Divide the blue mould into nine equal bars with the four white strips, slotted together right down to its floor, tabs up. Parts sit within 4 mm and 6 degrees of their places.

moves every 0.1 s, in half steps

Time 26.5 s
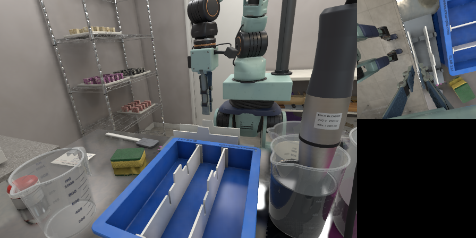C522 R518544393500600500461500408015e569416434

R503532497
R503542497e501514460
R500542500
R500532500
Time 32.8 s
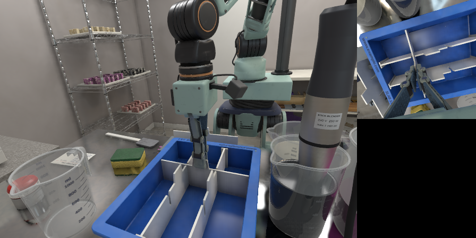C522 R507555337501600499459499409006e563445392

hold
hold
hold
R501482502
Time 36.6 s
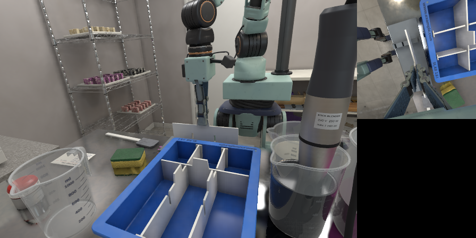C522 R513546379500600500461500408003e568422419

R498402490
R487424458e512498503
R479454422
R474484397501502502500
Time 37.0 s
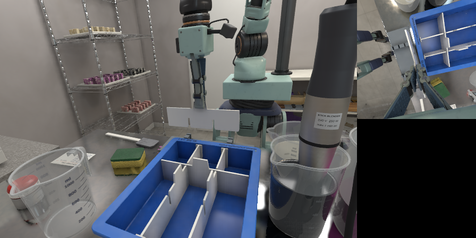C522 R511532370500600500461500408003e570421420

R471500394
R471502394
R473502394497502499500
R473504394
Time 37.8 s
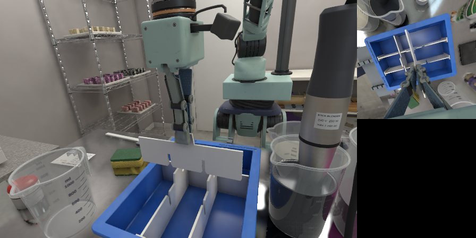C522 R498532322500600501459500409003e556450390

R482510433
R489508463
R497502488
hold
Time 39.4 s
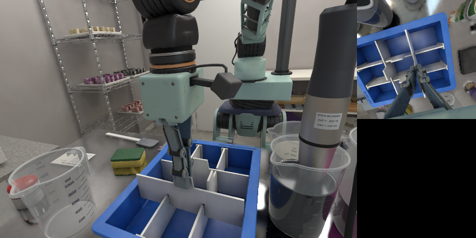C522 R497548315500600499459499409003e551463383

R500536500
R500528500
R500520500
R500514500
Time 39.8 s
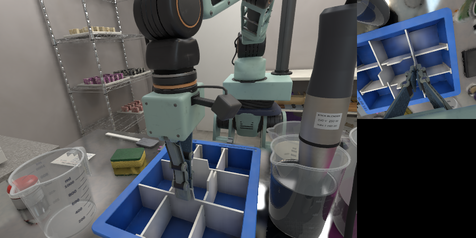C522 R497555315500600499459499409003e551465382

R500510500
hold
R502504499
hold
hold
R500500500
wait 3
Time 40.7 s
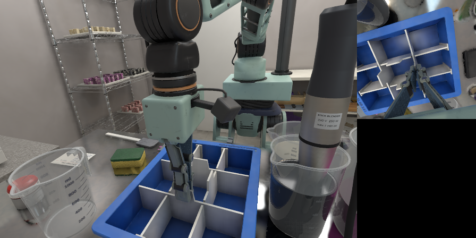C522 R497556315500600499459499409003e550466382

R500500500500500500510
R500500500500500500509
hold
hold
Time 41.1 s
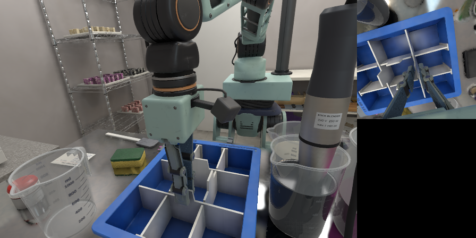C522 R497556315500600499459499409015e550466382

R500490500
R500464500
R503436503
R506414513
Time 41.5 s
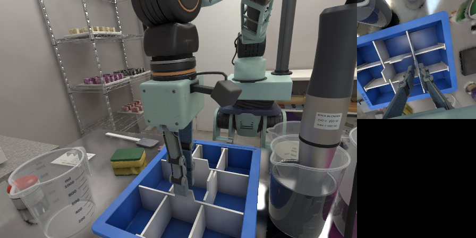C522 R497548315500600499459499409015e551462383

R513412529
R522420552
R530436570
R535448581
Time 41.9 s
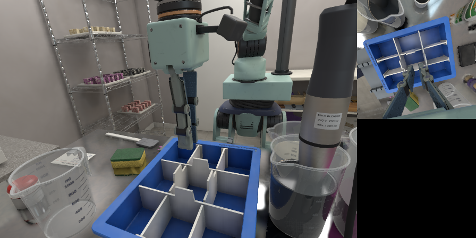C522 R500533323499600499459498409015e558446392

R533458577
R528468566
R519480546
R507490521
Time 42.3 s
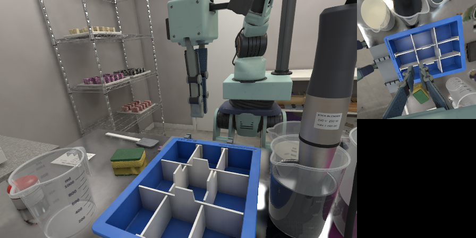C522 R508524339499600498459498409015e565433403

R503498505
hold
hold
hold
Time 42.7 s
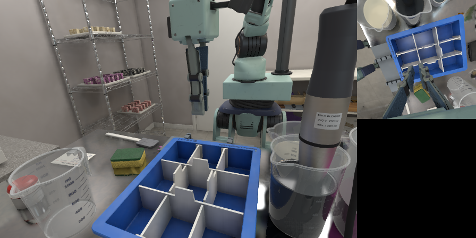C522 R508524340500600499459499409015e566433404

hold
hold
hold
hold
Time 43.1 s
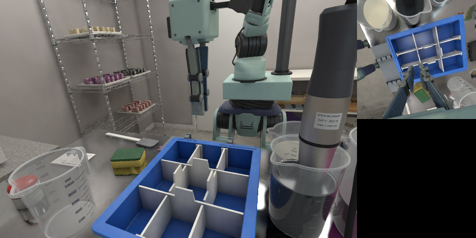C522 R508524340500600499459499409015e565433404

hold
hold
hold
hold
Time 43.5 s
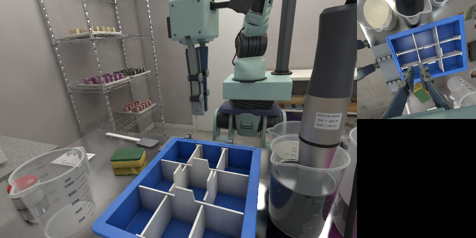C522 R508524340500600499459499409015e565433404

done
